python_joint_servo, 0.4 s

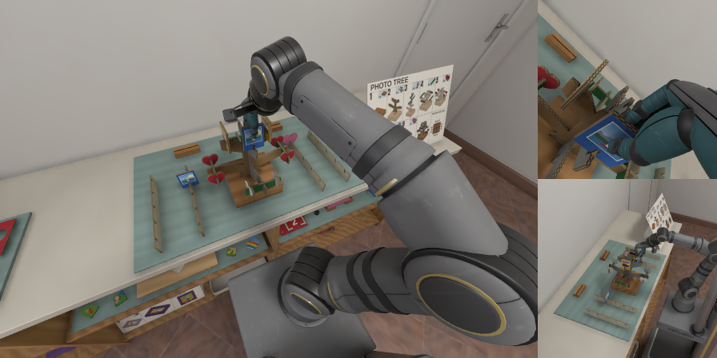R joints -34 -30 -20 108 -22 63 19, 385 11 276, 3 1 -100, 100 -5 3, 3, tips 13 32 104, 18 46 106, 3 48 105. Torso joints 410. Base. Head -23 51. Camera 9 129 577, 58 -25 -78, -39 -92 0
arm.servo_j([-0.592, -0.529, -0.356, 1.893, -0.377, 1.094, 0.332])
arm.gripper.move(0.003)
arm.move_thumb(0.013, 0.032, 0.104)
arm.move_index(0.018, 0.046, 0.106)
arm.move_middle(0.003, 0.048, 0.105)
torso.move(0.410)
base.move(0.000, 0.000, 0.000)
head.move(-0.405, 0.888)

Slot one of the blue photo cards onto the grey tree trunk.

arm.servo_j([-0.584, -0.539, -0.356, 1.941, -0.382, 1.060, 0.340])
arm.gripper.move(0.000)
arm.move_thumb(0.013, 0.038, 0.102)
arm.move_index(0.017, 0.042, 0.105)
arm.move_middle(0.003, 0.046, 0.104)
head.move(-0.403, 0.887)
